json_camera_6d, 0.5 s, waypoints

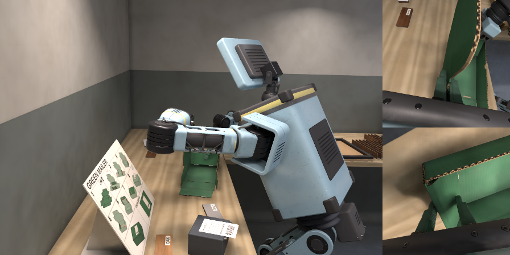R 82 158 1691, -39 92 11, -14 5 -99, 37. L -22 80 1475, 6 53 84, 99 10 -13, 3. Base. Camera 631, 3 -97 -25
{"right": {"position": [0.082, 0.158, 1.691], "rotation": [0.911, 0.397, -0.110, -0.143, 0.054, -0.988], "gripper": 0.037}, "left": {"position": [-0.022, 0.080, 1.475], "rotation": [0.155, -0.840, 0.521, 0.986, 0.101, -0.131], "gripper": 0.003}, "base": [0.000, 0.000, 0.000]}

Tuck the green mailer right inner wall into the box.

{"right": {"position": [0.055, 0.181, 1.702], "rotation": [0.828, 0.561, 0.008, -0.156, 0.244, -0.957], "gripper": 0.000}, "left": {"position": [-0.018, 0.092, 1.479], "rotation": [0.135, -0.832, 0.538, 0.987, 0.063, -0.150], "gripper": 0.000}, "base": [0.000, 0.000, 0.000]}
